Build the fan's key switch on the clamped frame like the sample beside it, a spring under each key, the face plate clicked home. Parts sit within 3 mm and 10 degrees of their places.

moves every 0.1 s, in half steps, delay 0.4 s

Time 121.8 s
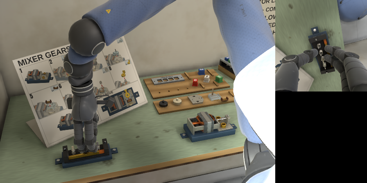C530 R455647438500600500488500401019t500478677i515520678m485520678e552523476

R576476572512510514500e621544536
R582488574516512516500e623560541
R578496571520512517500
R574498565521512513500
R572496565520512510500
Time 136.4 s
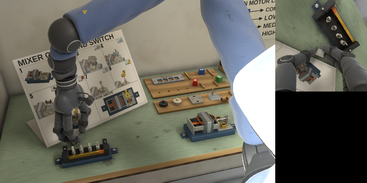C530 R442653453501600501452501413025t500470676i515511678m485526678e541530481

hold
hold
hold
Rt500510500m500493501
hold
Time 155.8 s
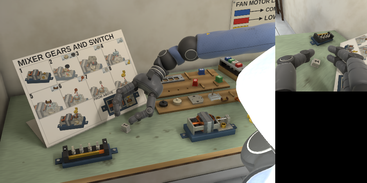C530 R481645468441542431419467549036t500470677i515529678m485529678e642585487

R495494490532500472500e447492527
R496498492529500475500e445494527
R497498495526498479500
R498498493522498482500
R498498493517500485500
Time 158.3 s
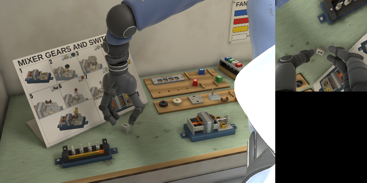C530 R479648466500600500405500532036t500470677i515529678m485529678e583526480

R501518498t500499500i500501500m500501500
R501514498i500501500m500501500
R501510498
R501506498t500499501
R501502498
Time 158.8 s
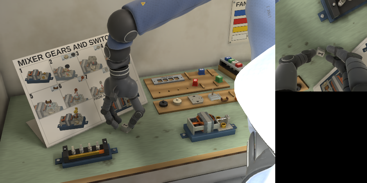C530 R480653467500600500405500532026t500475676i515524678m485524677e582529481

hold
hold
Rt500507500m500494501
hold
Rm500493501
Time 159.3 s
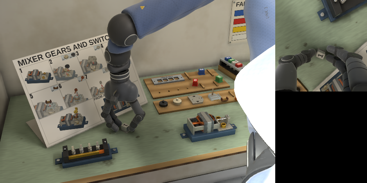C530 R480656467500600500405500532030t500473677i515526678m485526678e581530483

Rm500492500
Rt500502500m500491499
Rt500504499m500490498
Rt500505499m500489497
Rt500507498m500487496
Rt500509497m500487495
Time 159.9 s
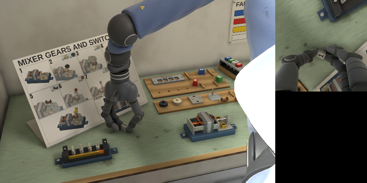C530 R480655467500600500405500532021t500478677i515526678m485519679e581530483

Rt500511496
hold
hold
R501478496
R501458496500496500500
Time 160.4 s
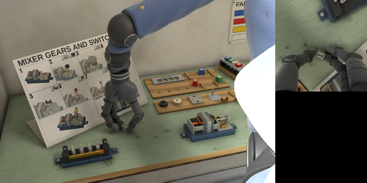C530 R480655467500600500405500532020t500478677i515526678m485517679e581530483

R499450496500486500500
R498456493502472501500
R491460489501460503500
R486462485503452503500
R483466480504446501500
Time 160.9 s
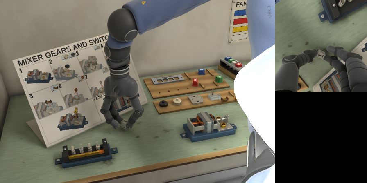C530 R480650467500600500404500529020t500479677i515526678m485517679e583528481

R481472475506444502500
R479476474503444503500e490478480
R479480474503444503500e488484486
R477482474504446501500e484508510
R477484474502446501500e479518519
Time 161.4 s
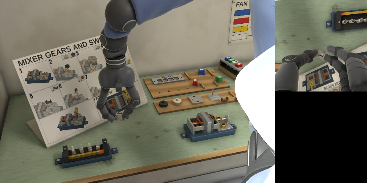C530 R476640463497600503401498483020t500479677i515526678m485517679e582520474

R476486476501444498500e479504506
R477486474503444499500e476494497
R475486473503444499500e475512513
R477488474502444501500e478518518
R476492476500446500500e477504505
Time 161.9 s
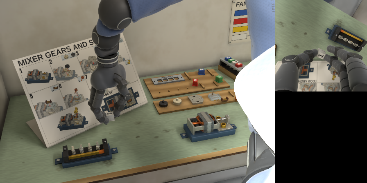C530 R470637457495600503420498441020t500479677i515526678m485517679e579519473

R477490474503446499500e474494496
R475492471503444499500e471512512
R475494473500444500500e472518516
R474496475499444497500e469504505
R474494471499446497500e464494493
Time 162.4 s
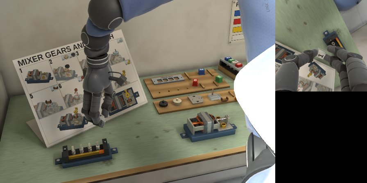C530 R463634451495600503460500408020t500479677i515526678m485517679e572519473

R472496470499446497500e458512508
R474500471497448497500e456518513
R476508476495452494500e456510505
R478510476497456497500e458514508
R483512480498464499500e464530522
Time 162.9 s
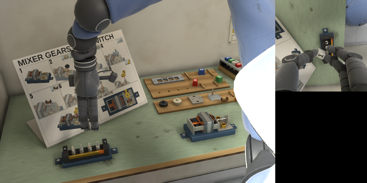C530 R456633444496600501510501401020t500479677i515526678m485517679e563518473

R490516486498470499500e472528523
R494522492498480499500e479520512
R498522493500490500500e487514508
R501514496
hold
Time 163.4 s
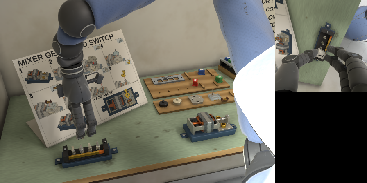C530 R450636438500600498549498413020t500479677i515526678m485517679e552522475

hold
hold
R501502498
R501508498498500499500
R501510498
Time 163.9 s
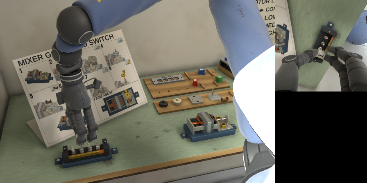C530 R449640438501600497555498416020t500479677i515526678m485517679e549524477

R501508498
R503506499
R503506499
R501506498
R501508498
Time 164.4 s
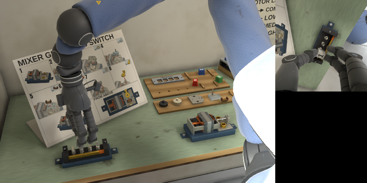C530 R449643438501600496555496416020t500479677i515526678m485517679e548525478

R501508498
R501508496
hold
hold
hold
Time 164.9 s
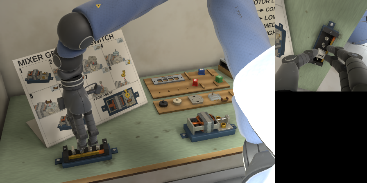C530 R449645438501600496555496416020t500479677i515526678m485517679e548526478

Rt500501500m500498499
Rt500501500m500499500
Rt500499500i500502500m500501500
Rt500497500i500503500m500502500
Rt500496499i500505500m500503499
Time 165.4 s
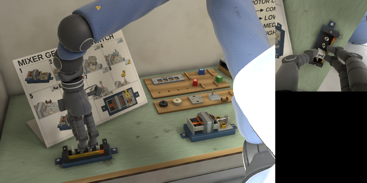C530 R449646438501600496555497416020t500479677i515526678m485518679e547526479

Rt500495499m500508499
Ri500501500m500507499
R501494498t500498500i500497500m500504499
R503476499i500495500
R506456502500502500500
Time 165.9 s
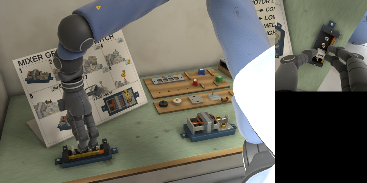C530 R449646438501600496555497416027t500475677i515529678m485521679e547526479

R522446515501512503500t500501500
R542450532505524504500
R568464551510536509500e600526529
R583478562514546515500e621548542
R590490566515550519500e627560542
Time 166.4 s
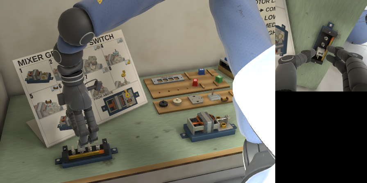C530 R450640438500600496554497416031t500472677i515526678m485526678e549525478

R588496566517550520500e620564538
R587500563517550518500e607572534
R584500560515550517500
R571500554510546514500
R561500546506540508500e563540507
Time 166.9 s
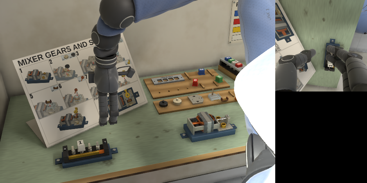C530 R469634454487599507518510402030t500473676i515525678m485526678e577533485

R554500540505536506500e560512489
R556498541505536506500e564500478
R558496543503538505500e566502477
R559496546500540506500e566496470
R561498546500540508500e573480454
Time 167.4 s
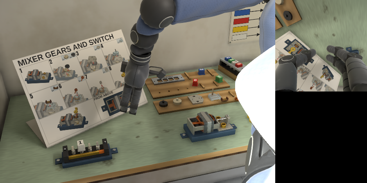C530 R488635470480595522476517404030t500473676i515525678m485526678e602551492

R562498549501542509500e575462440
R568498551503546509500e576446423
R574496557505550512500e572432405
R579496561508552515500e567426393
R579496561509552518500e564458415
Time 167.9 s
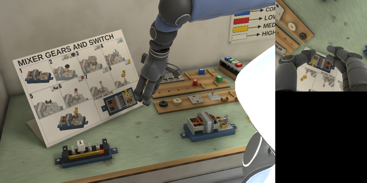C530 R505635484483594529440513422030t500473676i515525678m485526678e624546480

R580498559510550520500e565500445
R579500561510550520500
R581500563511552518500
R581498563507552517500
R581496563499550516500
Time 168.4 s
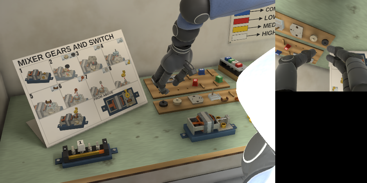C530 R523635499486590540411506454030t500473676i515525678m485526678e638532460

R580496565488548513500
R576496566476546509500
R569496561467544506500
R564498558463540505500
R564500558461538504500e464478516
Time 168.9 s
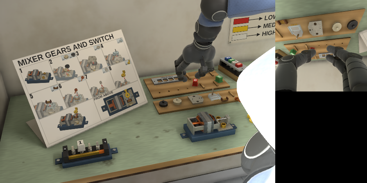C530 R545636516492588548400491500030t500473676i515525678m485526678e653537451

R564502556463538503500e449462515
R561506553468536502500e449472524
R556516549476532503500e450476524
R549528543485528502500e461488523
R535532528492522500500
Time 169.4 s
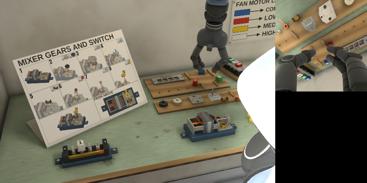C530 R564637533499598518409492540030t500473676i515525678m485526678e652537451

R519534512496514499500
R507526504
hold
R499500497
hold
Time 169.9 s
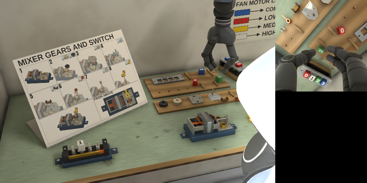C530 R576644543500600499422500563030t500473676i515525678m485526678e642532456

hold
R498506499502502501500
R496514501
R496520501
R498520499
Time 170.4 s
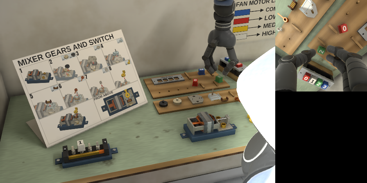C530 R577646543500600500423500564030t500473676i515525678m485526678e642534458

R501518498
R503516497
R501512496
R499508497
hold
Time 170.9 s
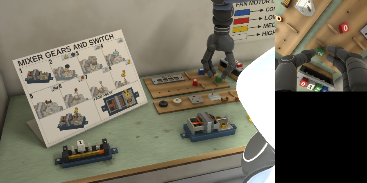C530 R576652544500600500424500564030t500473676i515525678m485526678e643537460

hold
hold
Rt500507500m500493501
hold
Rm500492500
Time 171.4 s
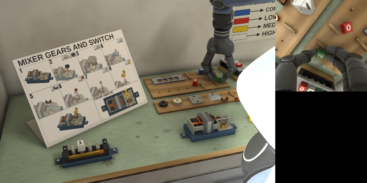C530 R576654544500600500423500564030t500473676i515525678m485526678e644538460

Rm500493499
Rt500502500m500490498
Rt500503500m500489498
Rt500505499m500489497
Rt500507498m500487495
R501498498t500509497m500487495
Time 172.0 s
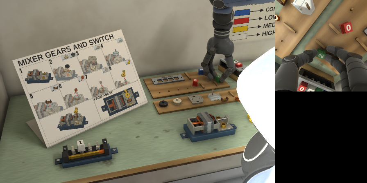C530 R576654544500600500423500564021t500478677i515525678m485519679e644538460

Rt500510496
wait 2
R499476497
R497454495502498501500
R486438485504488499500
R470436470509476499500
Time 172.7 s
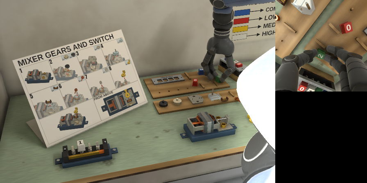C530 R576654544500600500423500564020t500479677i515525678m485517679e644538460

R450446453520466498500
R437462440530460497500
R434478435537460495500
R436488436539460496500e545528483
R436494438540460494500e549544499
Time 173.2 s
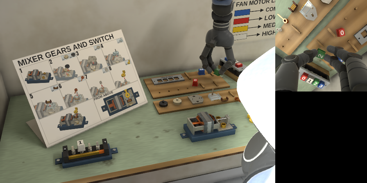C530 R573643541500600504418498557020t500479677i515525678m485517679e643532455

R435498440538460493500e540560521
R430496436530456491500e517542526
R423494432523452488500e492516525
R420492429509450484500
R419492431497450482500
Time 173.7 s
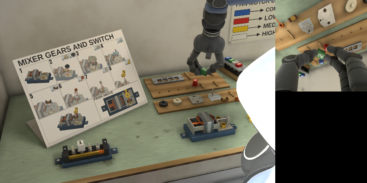C530 R554637524497592540402489517020t500479677i515525678m485517679e654536448

R422492434490450480500
R424494436487450481500
R424492436487448481500
R424492436489448482500
R424492434491446482500e445484529
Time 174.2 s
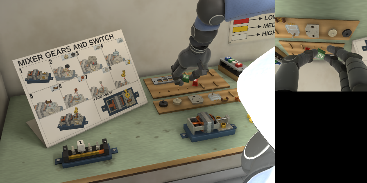C530 R536636508489587549403501477020t500479677i515525678m485517679e649535453

R424492434492446485500e444484526
R424492434494446486500e440484525
R422492434495446488500e436482524
R422492434497446489500e435480519
R421490431497444489500e433478514
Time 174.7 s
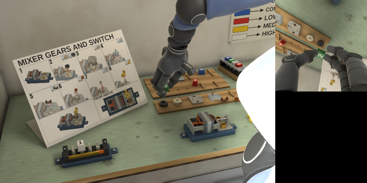C530 R516635491486592535426513434020t500479677i515525678m485517679e633529461

R419490431495444488500e425476512
R419490431492444487500e420494529
R422490436488448486500e416508541
R425494439486452485500e410498526
R422492436485452483500e400478504
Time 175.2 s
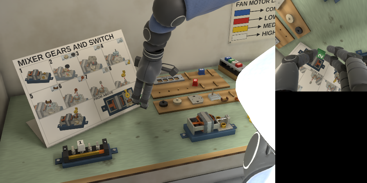C530 R495634473483595526469520407020t500479677i515525678m485517679e613521465

R418490432483452482500e388470490
R420496433484454484500
R425506439486458485500
R438518449488464490500e403510514
R452528460491470495500e422544547
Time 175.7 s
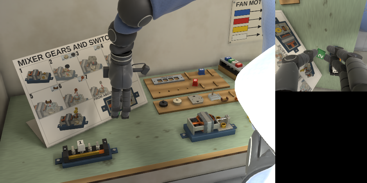C530 R473632454491599508522510403020t500479677i515525678m485517679e581513467

R472532476494480498500e449560562
R487532488496490499500e468558555
R496520492e486540538
R499504496499500502500e497520518
hold
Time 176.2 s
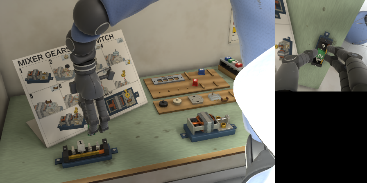C530 R458636441500600498552498415020t500479677i515525678m485517679e560513468

hold
R501498498
hold
R501500498
R501506498
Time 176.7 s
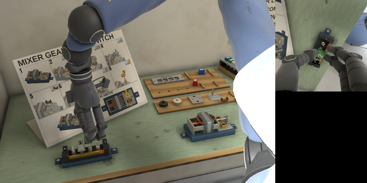C530 R456640439500600497556497417020t500479677i515525678m485517679e556521475

R501510496
R503510497
R503506499
R501506498
R501506496
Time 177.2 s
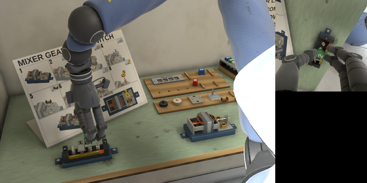C530 R456641439500600497556497417020t500479677i515525678m485517679e555521475

R501508496
R501508498
R501510498501500498500
R501508498
hold
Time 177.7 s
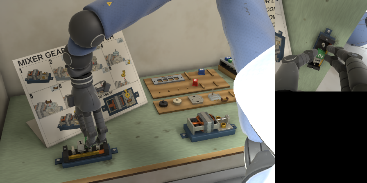C530 R456644439501600497556497417020t500479677i515525678m485517679e555522476

Rt500501500m500496498
Rm500493497
Rm500491496
Rm500494498
Rt500501500m500499500
